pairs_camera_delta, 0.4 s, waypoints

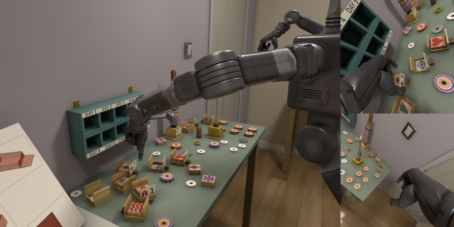R 533 -322 1375, 1 96 29, -94 -9 33, 35, tips 15 13 124, 15 81 126, 6 43 74, -10 40 66, -22 39 59. L -115 143 928, -8 96 27, 21 28 -94, 44, tips 15 -7 124, 16 -88 125, 6 -44 74, -10 -40 66, -21 -39 60. Base. Camera 499, -1 -96 -29

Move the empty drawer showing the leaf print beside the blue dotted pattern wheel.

R: position x=+0 y=+0 z=+0 rotation rx=-0.1 ry=+0.0 rz=+0.0 grip=+1 thumb thumb_x=-1 thumb_y=+0 thumb_z=+0 index index_x=+0 index_y=+0 index_z=+0 middle middle_x=+0 middle_y=+1 middle_z=-1 ring ring_x=+0 ring_y=+0 ring_z=+0 little little_x=+0 little_y=+0 little_z=+0 | L: position x=-94 y=+49 z=-115 rotation rx=+1.4 ry=-24.1 rz=-11.1 grip=+1 thumb thumb_x=+0 thumb_y=+0 thumb_z=+0 index index_x=+0 index_y=+0 index_z=+0 middle middle_x=+0 middle_y=+0 middle_z=+0 ring ring_x=+0 ring_y=+0 ring_z=+0 little little_x=+0 little_y=+0 little_z=+0 | base forward=+0 left=+0 turn_left=+0.0
